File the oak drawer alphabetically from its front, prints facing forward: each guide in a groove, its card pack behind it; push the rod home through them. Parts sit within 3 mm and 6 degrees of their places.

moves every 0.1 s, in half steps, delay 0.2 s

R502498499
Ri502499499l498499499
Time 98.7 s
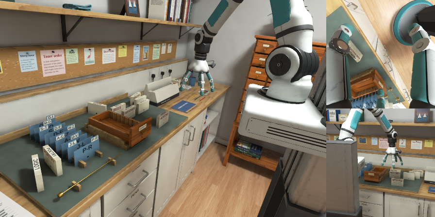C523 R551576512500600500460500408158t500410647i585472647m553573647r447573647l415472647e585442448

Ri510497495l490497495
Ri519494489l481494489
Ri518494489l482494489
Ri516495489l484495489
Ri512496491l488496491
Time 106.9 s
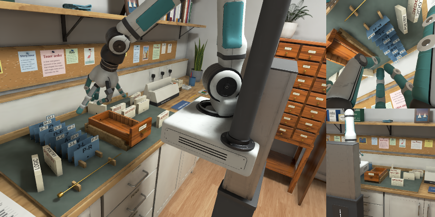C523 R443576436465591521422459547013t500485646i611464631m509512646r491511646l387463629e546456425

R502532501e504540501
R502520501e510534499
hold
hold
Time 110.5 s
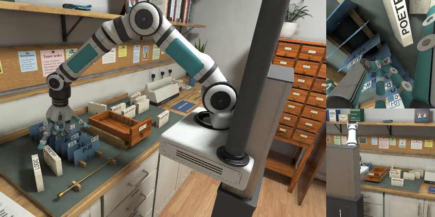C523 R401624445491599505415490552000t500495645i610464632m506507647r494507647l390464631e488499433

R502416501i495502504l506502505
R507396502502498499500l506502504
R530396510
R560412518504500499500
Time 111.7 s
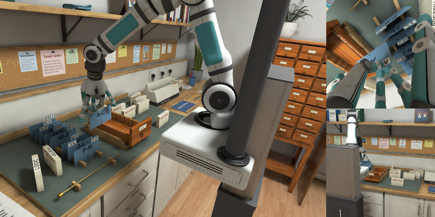C523 R437595457491599514415485550000t500496645i600467640m506507647r495507647l408470644e524473432

R611504536508502498500
R604508534508500498500
R578516525506500498500
R548520515504500499500
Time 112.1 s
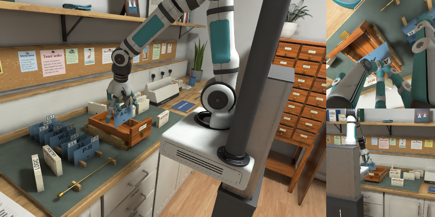C523 R462596465492598519415483549000t500496645i600467640m506507647r495507647l411471645e541468430

R523514508
hold
hold
hold
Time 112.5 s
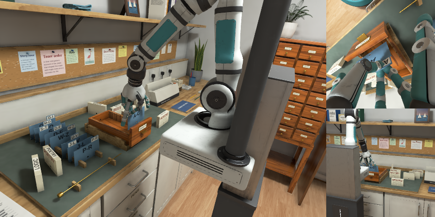C523 R474600469492597522414482548000t500496645i600467640m506507647r495507647l411471645e546467429

R515506493499502496500
R527514486498502494500
R519520488
R507520494498500499500
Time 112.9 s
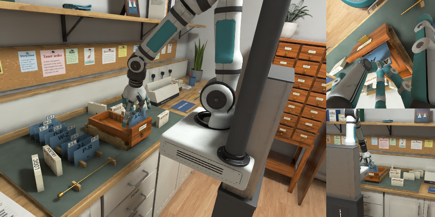C523 R476601468494597522415484549000t500496645i600467640m506507647r495507647l411471645e546467429

R499516496
R494510495
R494508500
R496510507499500502500
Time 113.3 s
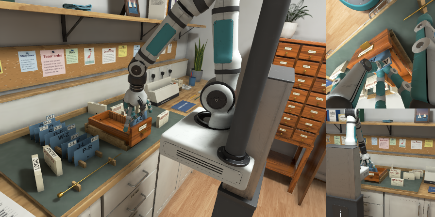C523 R477605466496598521414486550000t500496645i600467640m506507647r495507647l411471645e544468429

R505512509493500504500
R512510507490500507500
R510504505
R505500503
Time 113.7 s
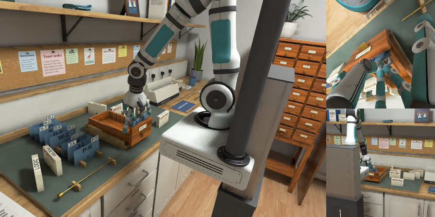C523 R476607467494598517415486550000t500496644i600467640m506507647r495507647l411471645e541468431

hold
hold
R506508507492500502500t500520485m486482485r513482485
R510518512487500506500t500507496m495494496r505493496
R508520512492500507500t500499500m501500500r500501500
